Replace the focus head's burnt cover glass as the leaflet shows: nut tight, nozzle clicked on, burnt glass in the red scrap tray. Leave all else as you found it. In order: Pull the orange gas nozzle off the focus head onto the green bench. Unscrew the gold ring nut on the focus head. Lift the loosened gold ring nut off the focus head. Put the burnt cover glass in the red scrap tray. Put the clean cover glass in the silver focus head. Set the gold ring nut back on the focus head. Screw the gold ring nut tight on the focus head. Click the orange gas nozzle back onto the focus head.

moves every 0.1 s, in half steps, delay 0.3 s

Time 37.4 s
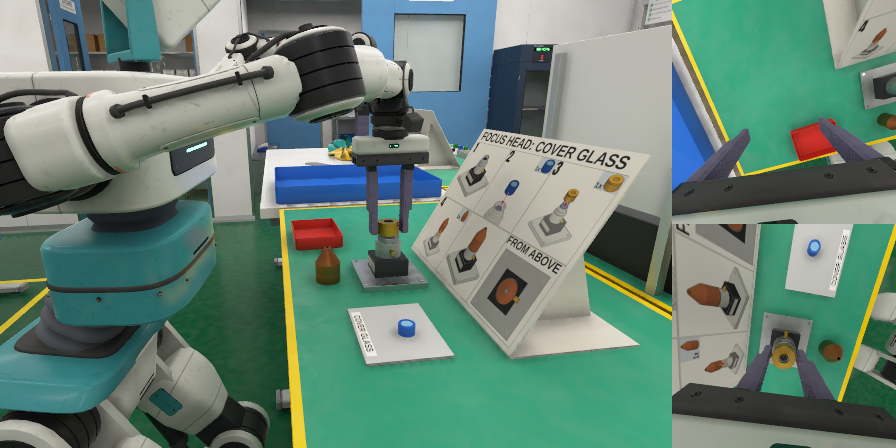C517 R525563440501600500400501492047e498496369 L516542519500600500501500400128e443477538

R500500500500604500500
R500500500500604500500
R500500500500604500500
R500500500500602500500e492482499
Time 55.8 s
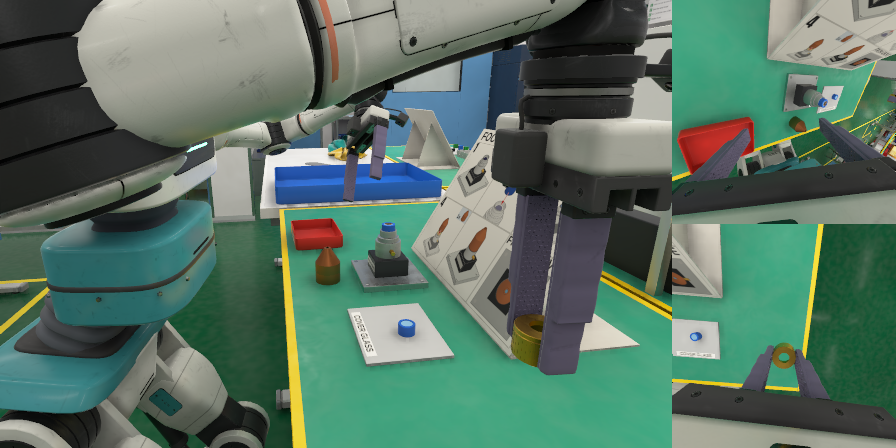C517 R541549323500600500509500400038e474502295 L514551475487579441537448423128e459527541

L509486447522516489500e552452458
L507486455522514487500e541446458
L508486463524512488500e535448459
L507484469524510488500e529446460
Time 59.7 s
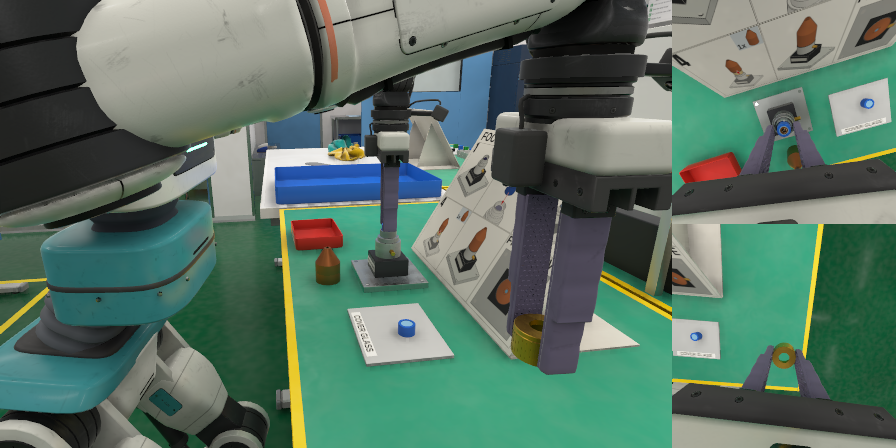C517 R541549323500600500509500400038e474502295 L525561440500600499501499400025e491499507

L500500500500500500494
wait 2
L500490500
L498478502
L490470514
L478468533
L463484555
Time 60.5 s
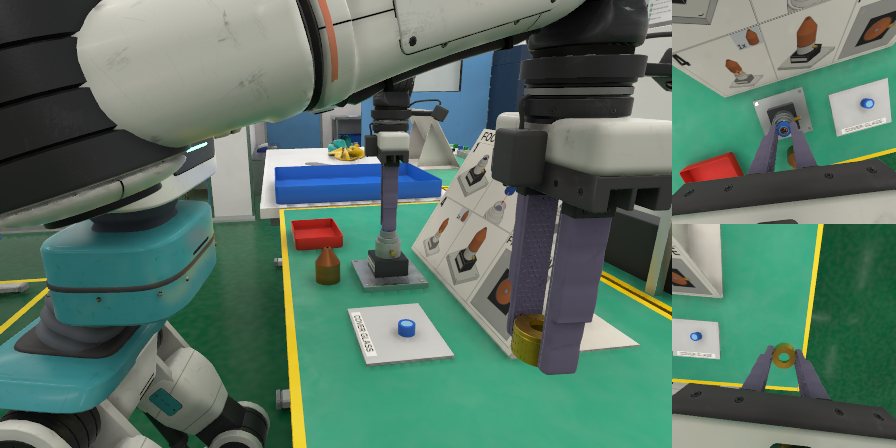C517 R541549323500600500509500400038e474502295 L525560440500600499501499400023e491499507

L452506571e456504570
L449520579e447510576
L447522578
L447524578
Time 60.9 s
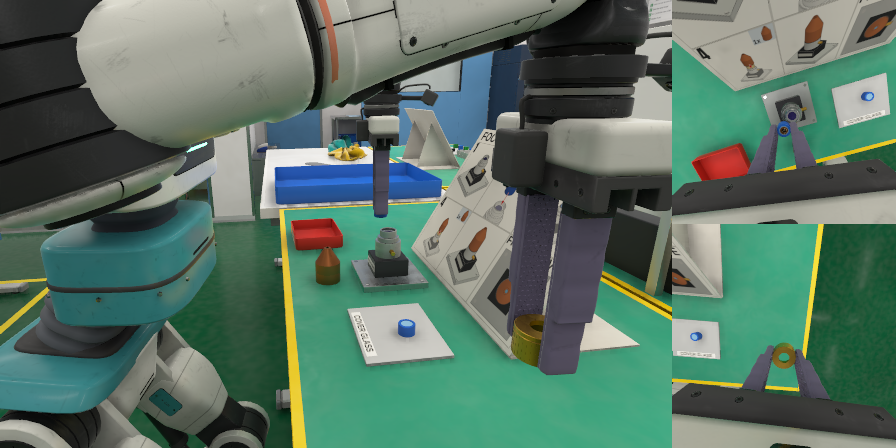C517 R541549323500600500509500400038e474502295 L520554447501600499501499400023e487498514

L449528577
L449530577
L449530577502500502500
L447528576
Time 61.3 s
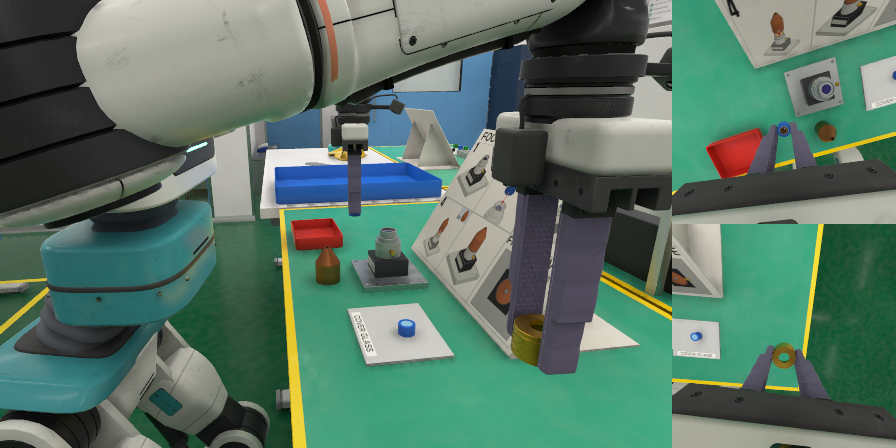C517 R541549323500600500509500400038e474502295 L508559464501600499501499400023e473501531

L449528577
L454526569
L460522560
L470516544
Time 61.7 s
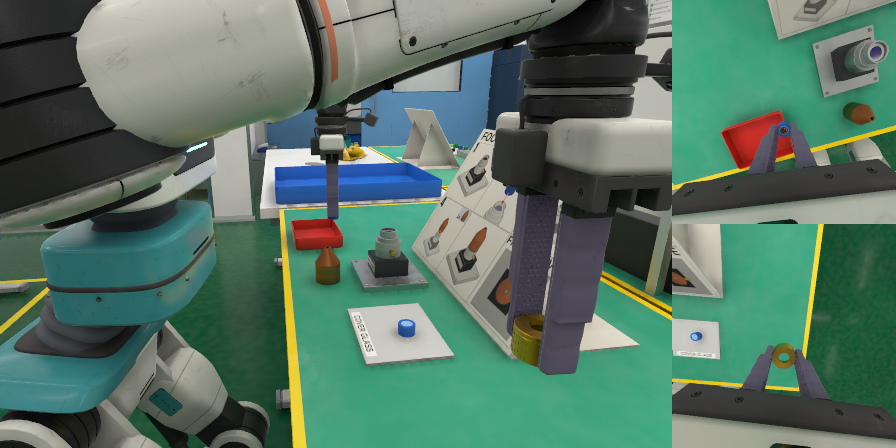C517 R541549323500600500509500400038e474502295 L497566481500600499501499400023e455508544

L482510525
L492504511
hold
L500500500
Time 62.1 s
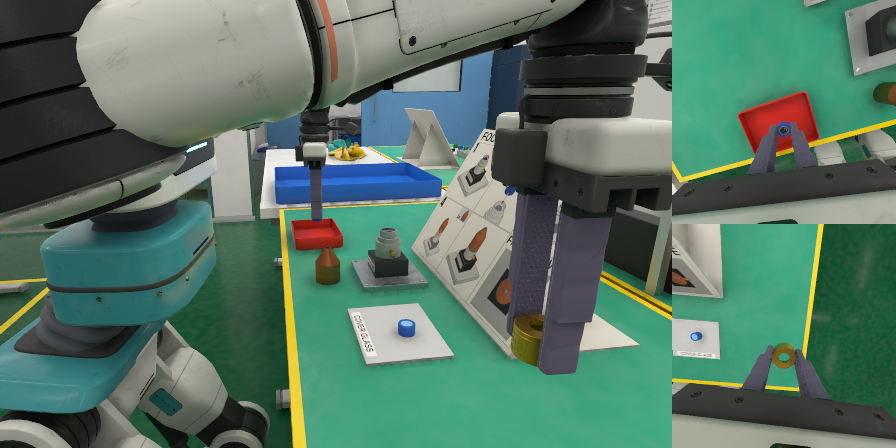C517 R541549323500600500509500400038e474502295 L488571494500600499501499400023e438512550

hold
hold
L500512500
L500524500
L500538500
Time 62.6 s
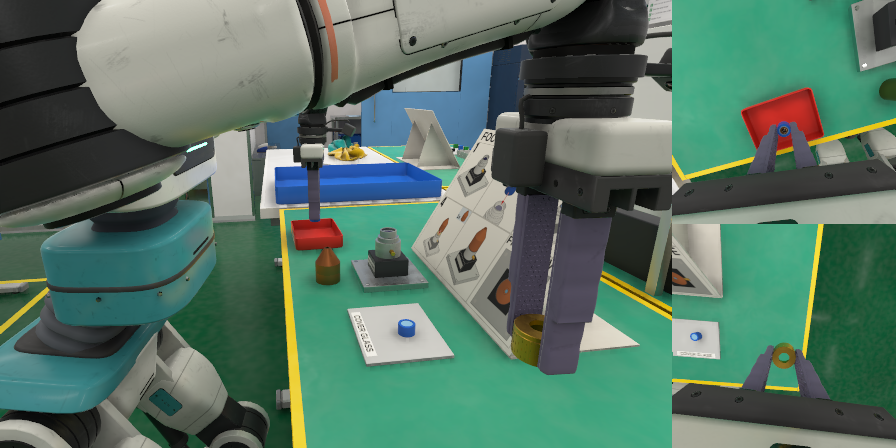C517 R541549323500600500509500400038e474502295 L487571496500600500501500400023e436513550

L500546500
L500538500500500498500
L500524500500500498515
L500510500500500500512
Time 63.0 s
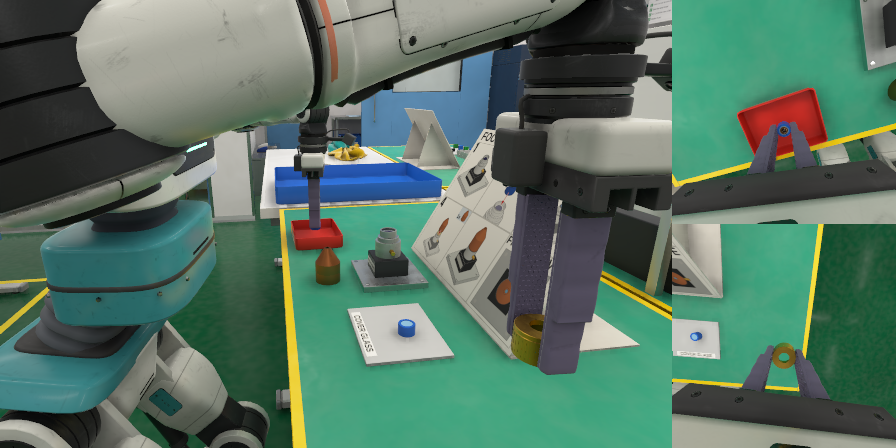C517 R541549323500600500509500400038e474502295 L487578496499600500501500400023e436513550

hold
hold
hold
hold
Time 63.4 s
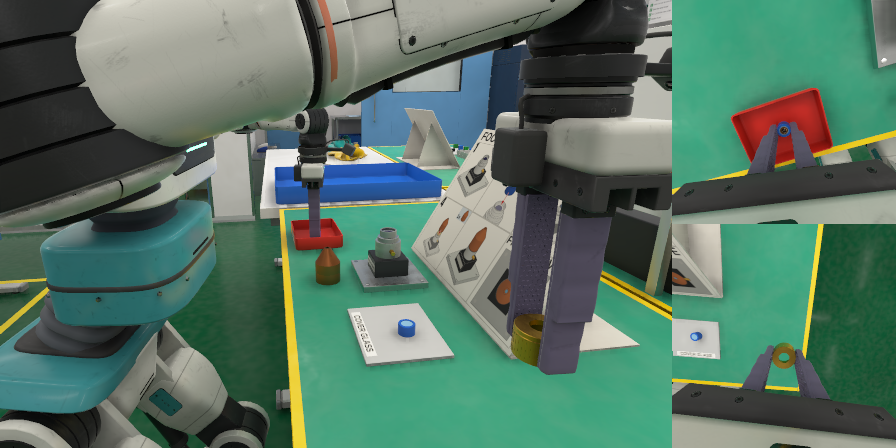C517 R541549323500600500509500400038e474502295 L487582496500600500501500400029e435514550

hold
hold
L500488500
L502472498
L504448490
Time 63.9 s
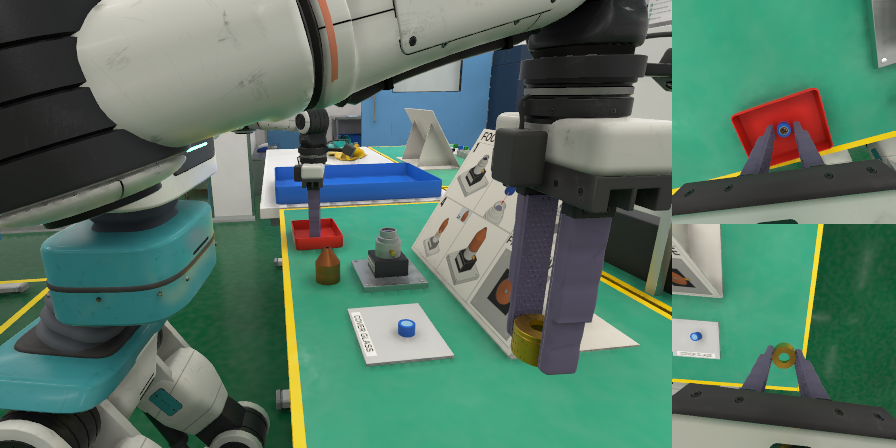C517 R541549323500600500509500400038e474502295 L487582496500600500501500400035e435514550

L508434477500500500510
L519444448e566470480
L529464420
L534474406
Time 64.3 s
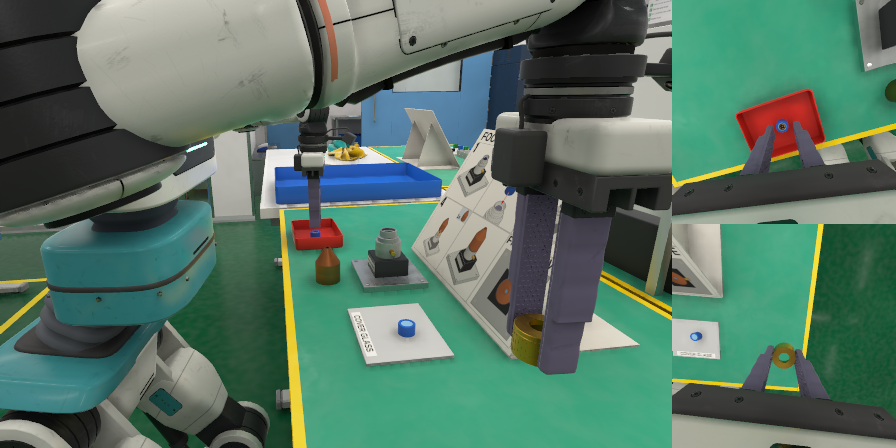C517 R541549323500600500509500400038e474502295 L488574494500600500501500400035e437513550

L534480402
L534480402
L534480404
L534478404e579472424
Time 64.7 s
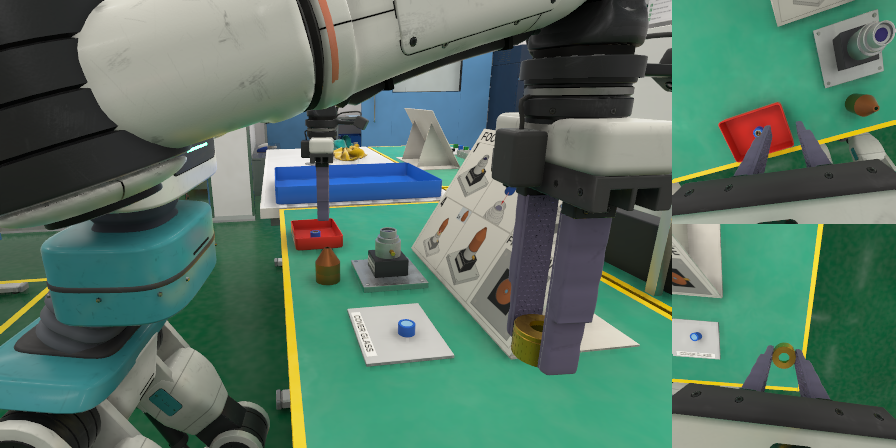C517 R541549323500600500509500400038e474502295 L494566477500600501501501400045e456507544

L534478404e570470420
L534482404
L534486404
L534492402
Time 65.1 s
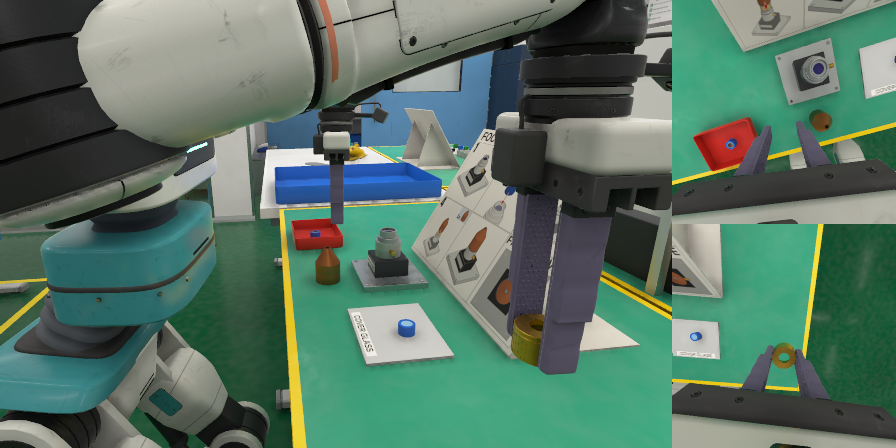C517 R541549323500600500509500400038e474502295 L502561455499600501501501400045e476501528

L534500402
L536512405
L536522407e529500412
L534530406
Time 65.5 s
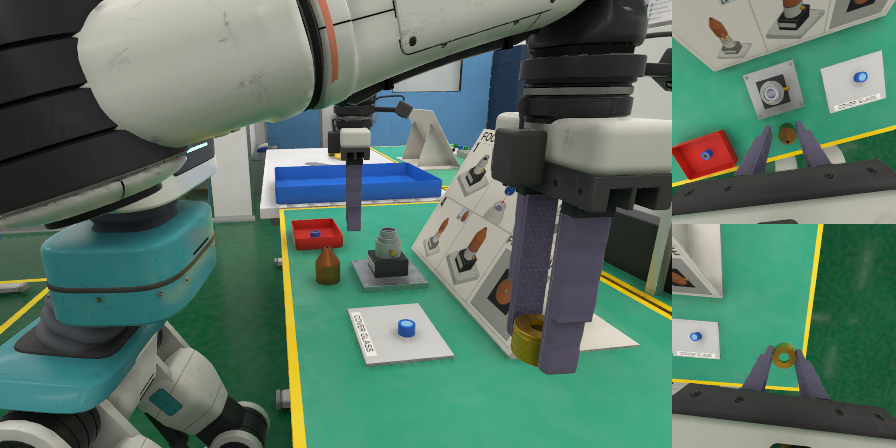C517 R541549323500600500509500400038e474502295 L509558433499600501501501400045e490497508

L533534408
L535538409
L535538411
L532536418
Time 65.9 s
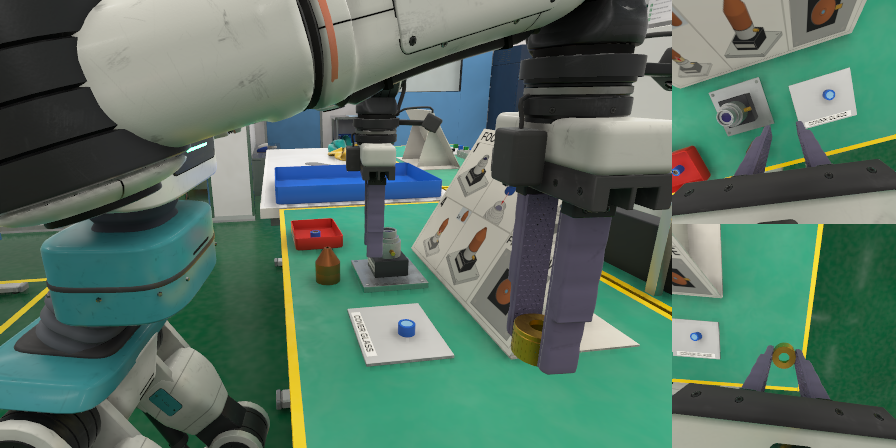C517 R541549323500600500509500400038e474502295 L517563412499600501501501400045e497497487

L528532428
L523522447
L515514468
L508508487
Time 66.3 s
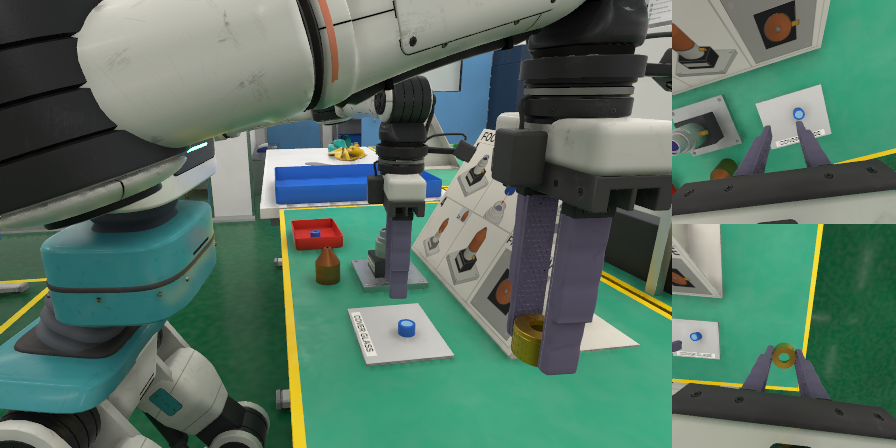C517 R541549323500600500509500400038e474502295 L524571393499600501501501400045e499503466

L505502497
hold
hold
hold
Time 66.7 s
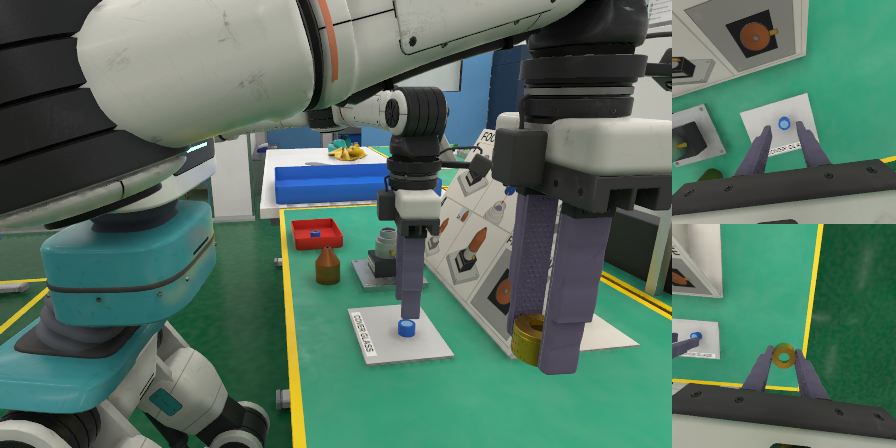C517 R541549323500600500509500400038e474502295 L526574387499600500501500400045e498506456

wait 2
L500508500
L500516500
L498528500e500504498
L498534500e500506498
L500526500e502514498
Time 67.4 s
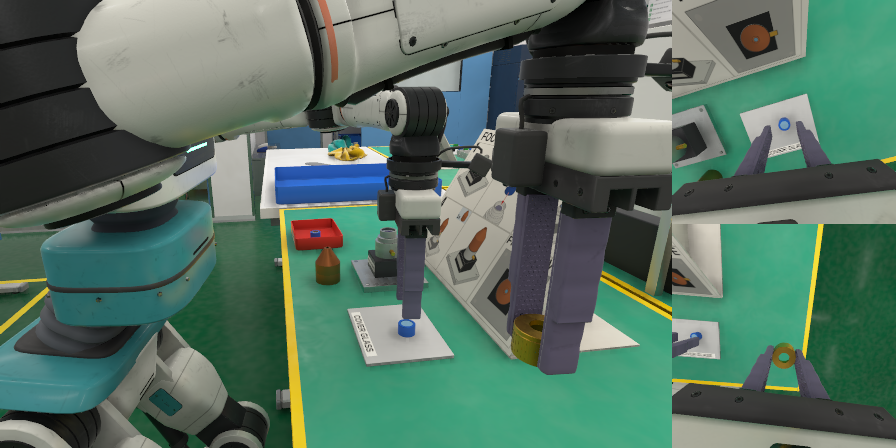C517 R541549323500600500509500400038e474502295 L527574387500600500501500400045e498506456

L500518498500500500473
L500510500
L500504500
hold
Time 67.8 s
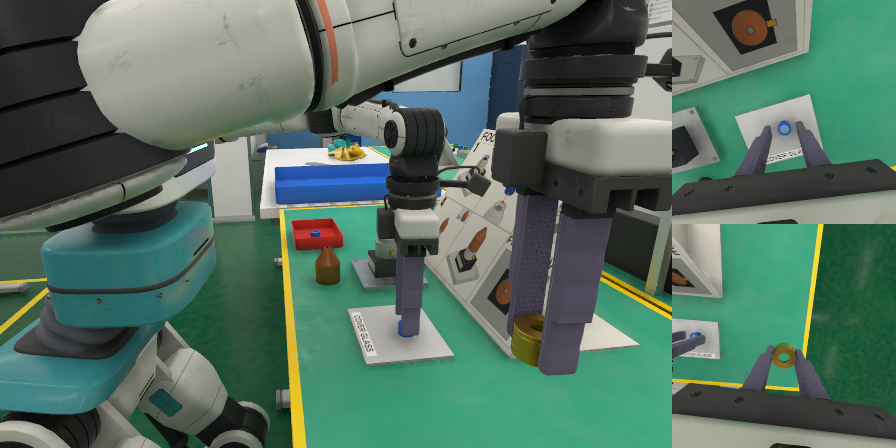C517 R541549323500600500509500400038e474502295 L526580387500600500501500400045e498509456

L500500500
hold
L500500500500500500494
hold
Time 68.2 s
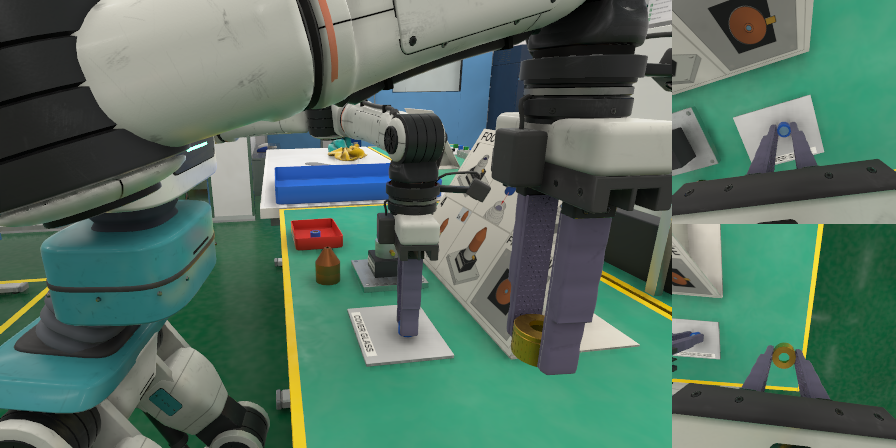C517 R541549323500600500509500400038e474501295 L526582387500600500501500400023e498509456

hold
L500490500
L499476504
L499458516
L498446534
L498446559
L499450577e503466578
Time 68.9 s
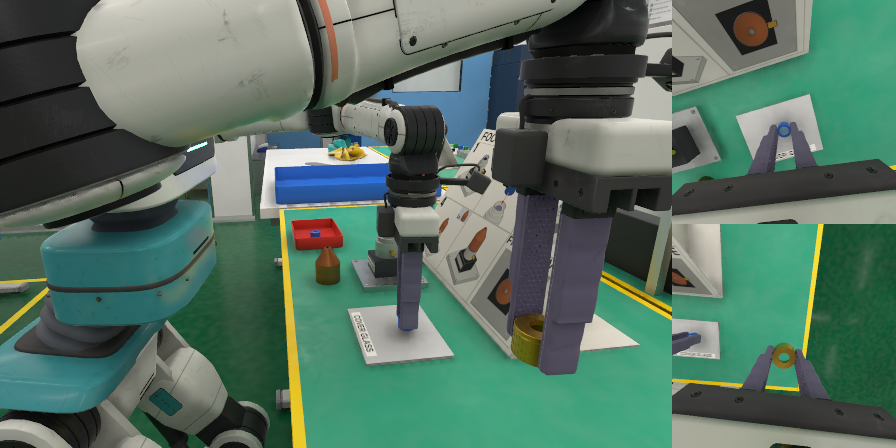C517 R541549323500600500509500400038e474501295 L526578387500600500501500400023e498508456

L498454585
L496456586
L496456586
L498458587
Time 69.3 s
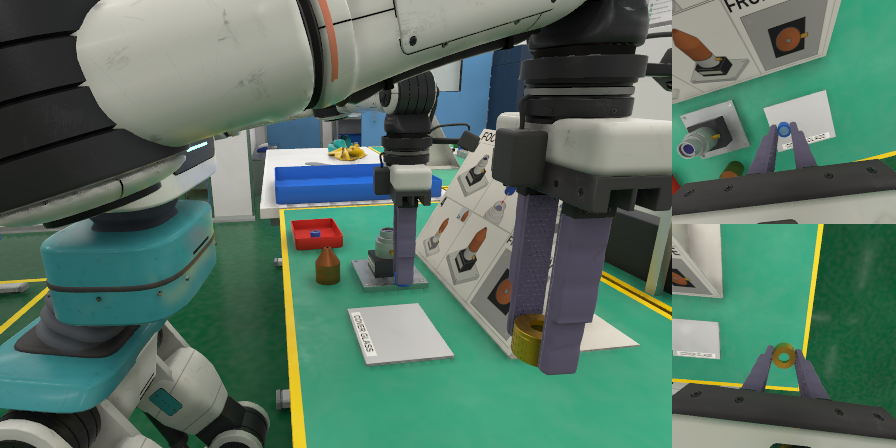C517 R541549323500600500509500400038e474501295 L526567401501600500501500400023e499502469

L500462587e482482572
L498466589e478484573
L497472583e477488567
L498478573
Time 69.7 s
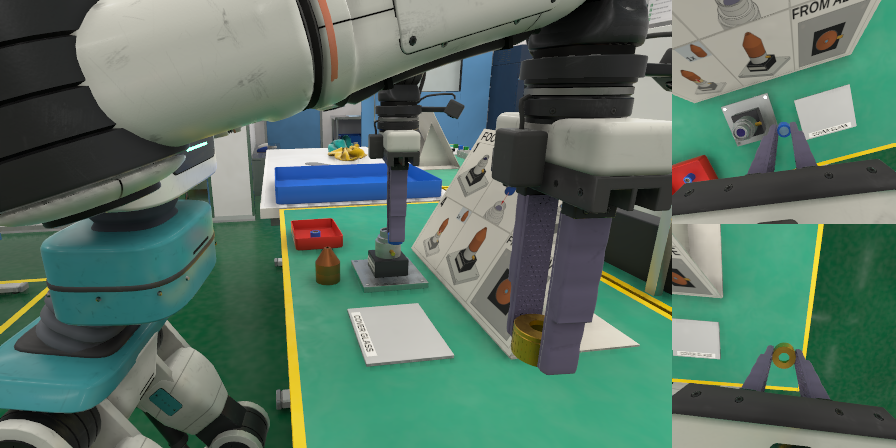C517 R541549323500600500509500400038e474501295 L526557420501600500501500400023e497497488

L500486551
L499492530
L500496514
hold
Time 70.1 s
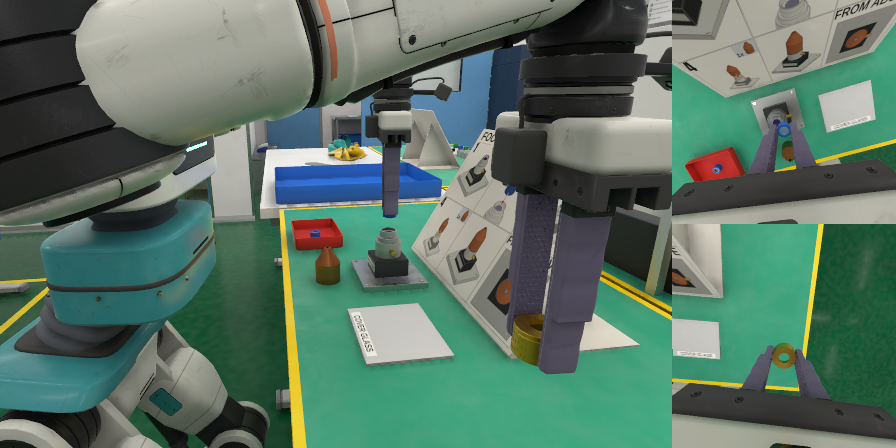C517 R541549323500600500509500400038e474501295 L525551438500600500501500400023e492495503

hold
hold
hold
hold
hold
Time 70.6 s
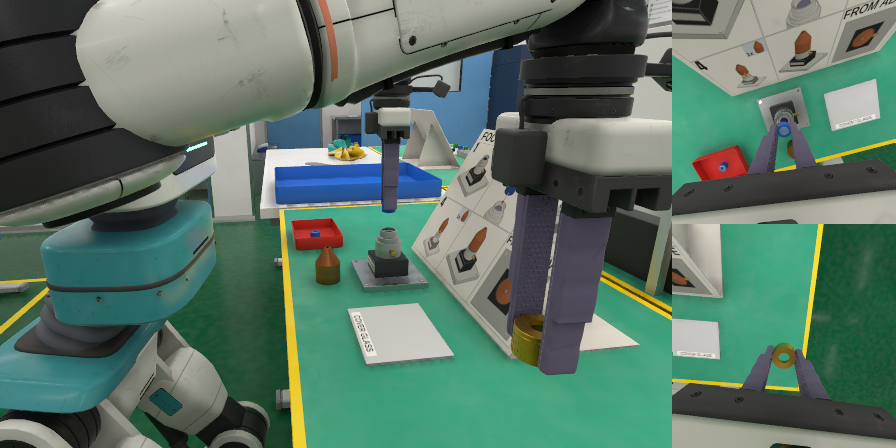C517 R541549323500600500509500400038e474501295 L525551440500600500501500400023e490495506

L500508500
L500518500
L500530500
L500536500
L500532500
L500524500
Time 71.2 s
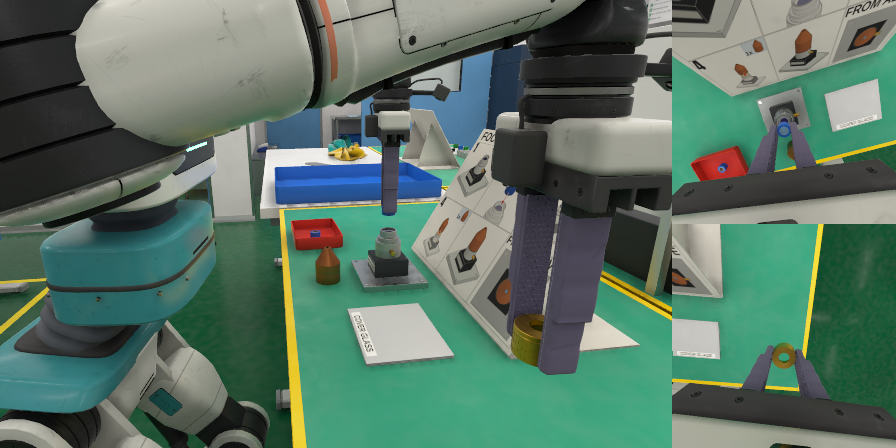C517 R541549323500600500509500400038e474501295 L525553440500600500501500400023e491496506

L500516500
L500512500500498500515
L500506500500498500513
hold
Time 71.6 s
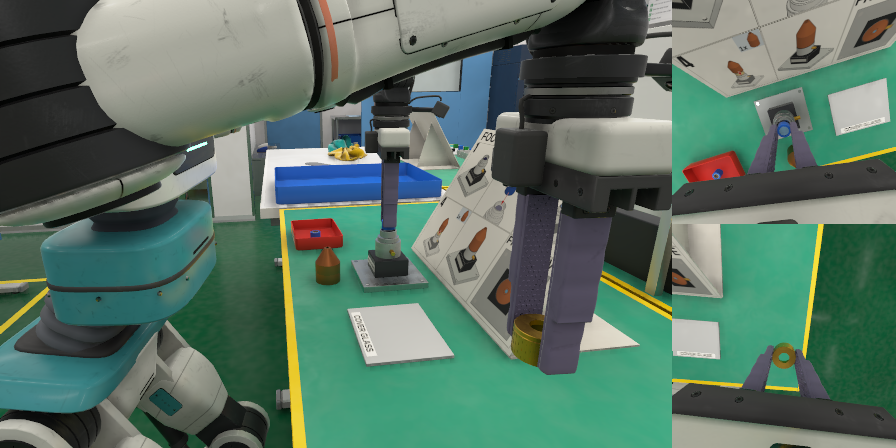C517 R541549323500600500509500400038e474501295 L525559440500600500501500400023e491499507

hold
hold
L500500500
hold
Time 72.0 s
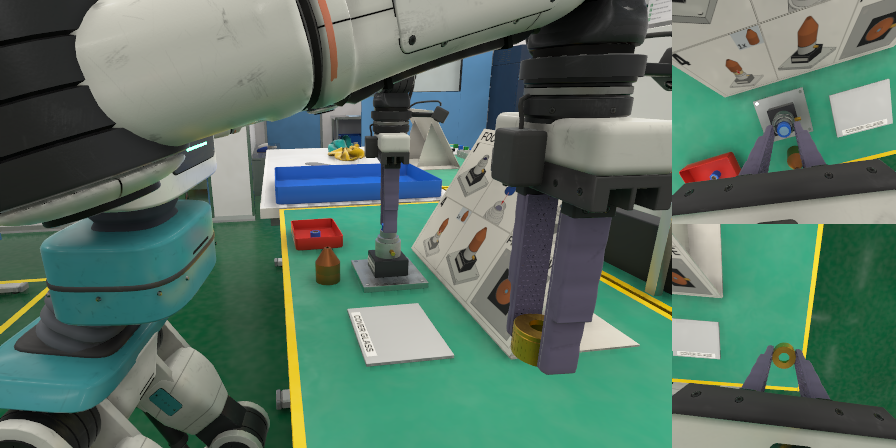C517 R541549323500600500509500400038e474501295 L525561440500600500502500400038e491500507

hold
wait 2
R498500512500498500500 L500486500
R495500530500494500500 L499470504
R493500556500488500500 L499454520
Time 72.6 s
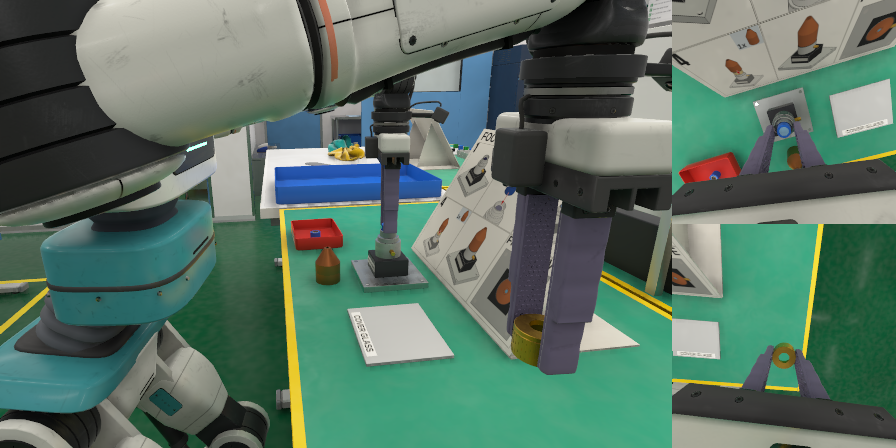C517 R541549323500600500509500400038e474501295 L525561440500600500502500400036e491500507

R489502577500482500500 L497446544500500500534e477474531
R487502593500480500500 L494458572e465482553
R485502601502478500500 L491478594e456500570
R487502603502476500500 L491488604e452508571
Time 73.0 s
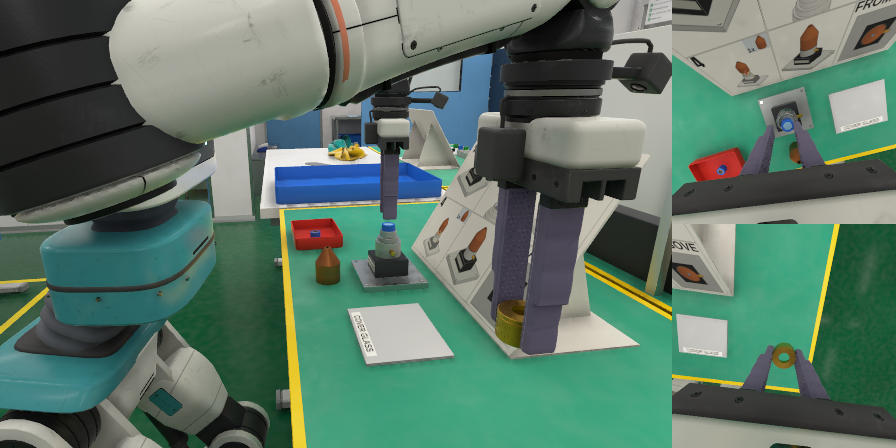C517 R540549331500600500516500401038e476501296 L525553443500600500502500400036e490498508

R487502603500476500500 L491490606e448510567
R487502603500478500500 L491488606e445510562
R485502603502478500500 L491488604e444512558
R485504603502476500500 L491490604e445510550
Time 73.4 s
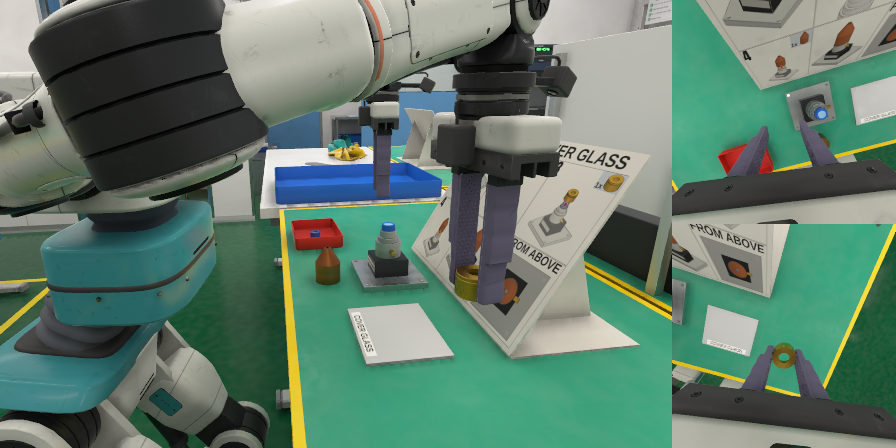C517 R537550354500600500533500405038e482501303 L523548464500600500502500400068e481496522

R485504603500476500500 L491490602
R487502603500478500500 L490490598
R487502603502478500500e529488572 L492490588
R487502603502476500500 L496492562
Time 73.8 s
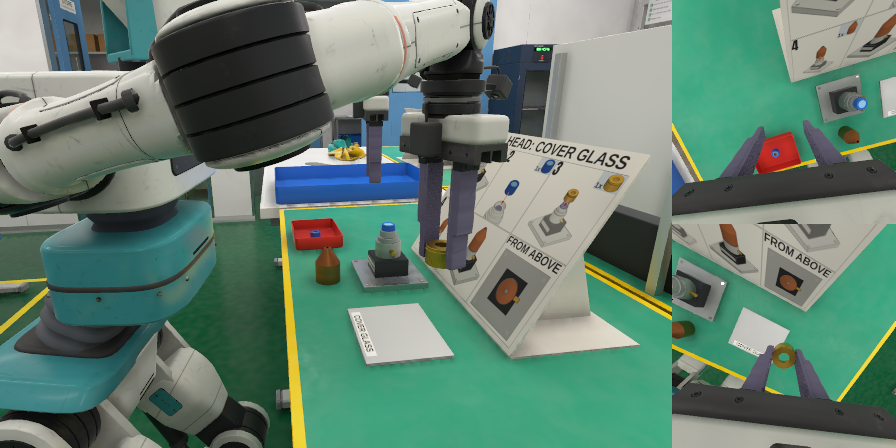C517 R534551377500600500549500413038e490499315 L521546487500600500502500400070e468499534

R487502601500476498500 L496496538
R487504603500476498500 L499498518
R485504603502478500500
R485502603502478500500
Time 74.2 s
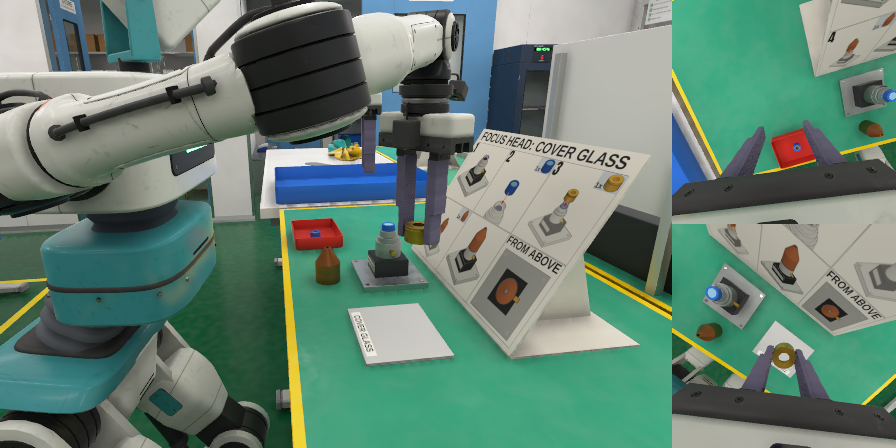C517 R530551400500600500564500423038e497497331 L519544504500600500502500400070e459501541

R487502601502476498500
R488502595500478498500
R490502584500482498500
R492502560502486498500
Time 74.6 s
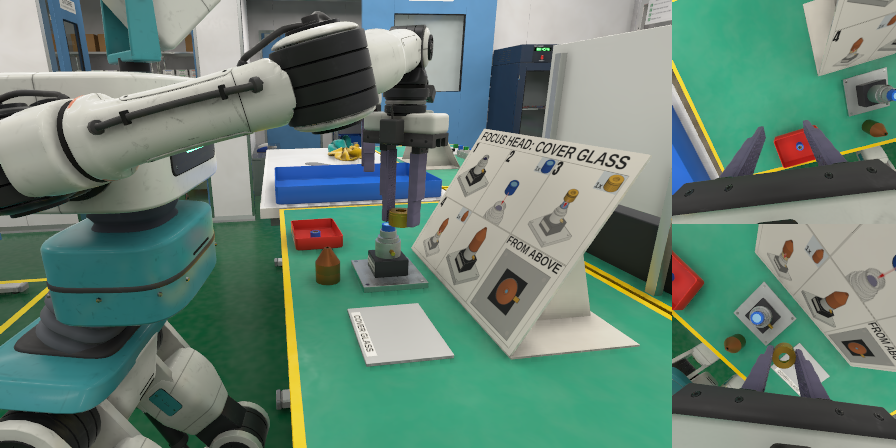C517 R527552423499600500576501436038e500497351 L519544505500600500502500400070e458501541

R494500536502492500500
R497500516
R499500506
hold
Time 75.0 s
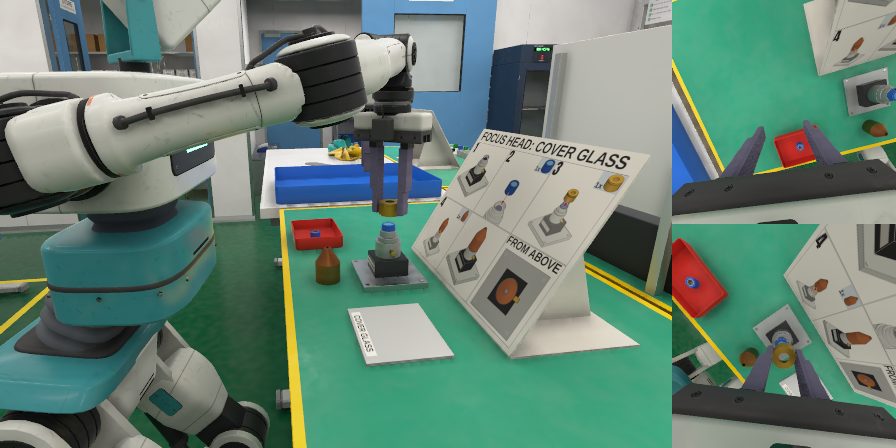C517 R525553439500600500584500446038e498497368 L519544505500600500502500400070e458501541

hold
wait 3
R500508500
R502516498498500498500
R502528498
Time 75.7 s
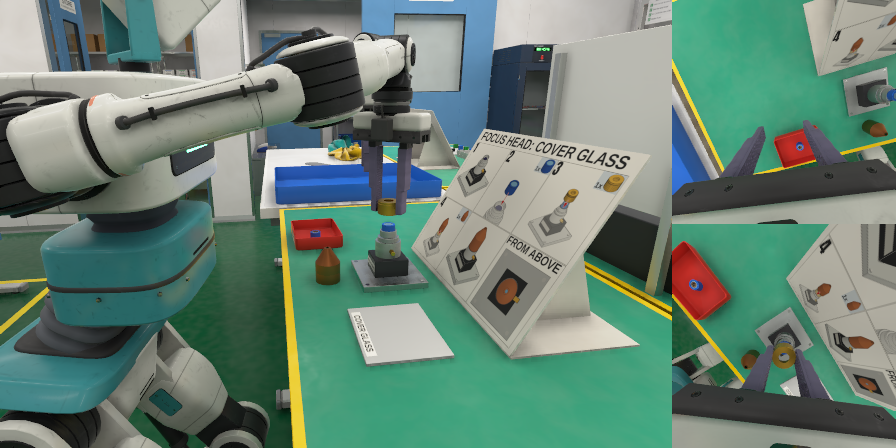C517 R525553440499600500584501446038e498497371 L519544505500600500502500400070e458501541

R500534500
R500530500
R500522500
R500516500
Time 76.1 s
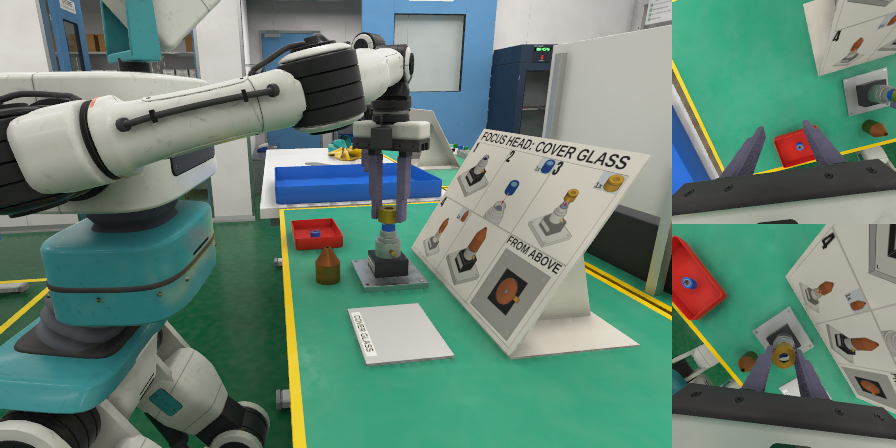C517 R525558440500600500584500446038e498499370 L519544505500600500502500400070e458501541

R500512500
hold
hold
hold
